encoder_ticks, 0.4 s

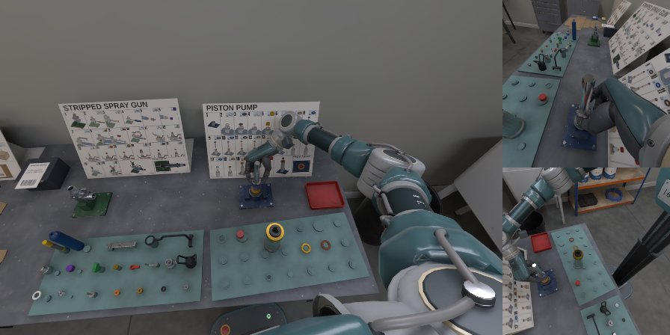R joints 51 37 -68 57 114 -73 -55, 514 -144 125, -47 18 -86, 37 93 -1, 16, tips 15 24 124, 15 67 126, 7 44 68, -10 42 60, -22 40 55. Torso joints 873. Base. Head -15 55. Camera 124 -23 783, 55 -15 -82, -26 -97 0
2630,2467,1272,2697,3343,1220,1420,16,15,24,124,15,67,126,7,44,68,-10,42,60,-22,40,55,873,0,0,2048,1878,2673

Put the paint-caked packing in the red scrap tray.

2639,2482,1276,2730,3340,1215,1447,1,15,30,123,16,60,125,7,44,69,-10,42,60,-21,40,55,873,0,0,2048,1878,2673
